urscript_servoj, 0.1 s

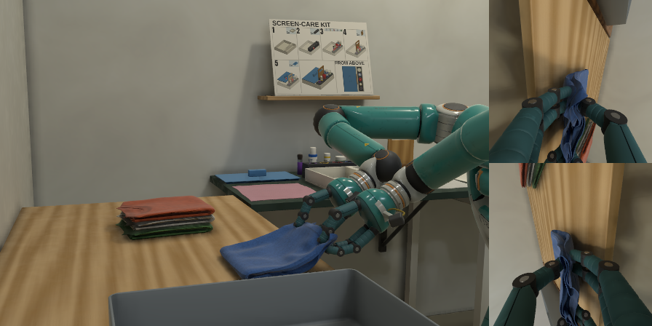R joints 113 53 -89 122 25 -84 -73, 597 -62 55, 85 4 -52, -53 3 -85, 3, tips 0 -13 146, 12 6 148, -12 7 147. L joints 126 51 -104 121 -152 80 117, 600 61 55, 86 -2 -52, 52 2 86, 1, tips 0 13 147, 12 -6 148, -12 -6 147. Torso joints 352. Base. Camera 1061 978 357, -30 -94 -14, -95 30 0
servoj([1.9666, 0.9242, -1.5611, 2.1309, 0.4310, -1.4639, -1.2791]) # right
rq_move(249) # right
set_thumb([0.000, -0.013, 0.146]) # right
set_index([0.012, 0.006, 0.148]) # right
set_middle([-0.012, 0.007, 0.147]) # right
servoj([2.1911, 0.8817, -1.8224, 2.1136, -2.6475, 1.3921, 2.0474]) # left
rq_move(252) # left
set_thumb([0.000, 0.013, 0.147]) # left
set_index([0.012, -0.006, 0.148]) # left
set_middle([-0.012, -0.006, 0.147]) # left
set_torso([0.352])
set_base([0.000, 0.000, 0.0000])

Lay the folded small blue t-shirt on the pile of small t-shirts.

servoj([2.0033, 0.9441, -1.5277, 2.1172, 0.5264, -1.4411, -1.3265]) # right
rq_move(255) # right
set_thumb([0.000, 0.007, 0.137]) # right
set_index([0.012, -0.010, 0.140]) # right
set_middle([-0.012, -0.007, 0.140]) # right
servoj([2.2258, 0.9101, -1.7905, 2.0988, -2.5535, 1.3483, 1.9864]) # left
rq_move(255) # left
set_thumb([0.000, -0.008, 0.137]) # left
set_index([0.012, 0.011, 0.140]) # left
set_middle([-0.012, 0.008, 0.140]) # left
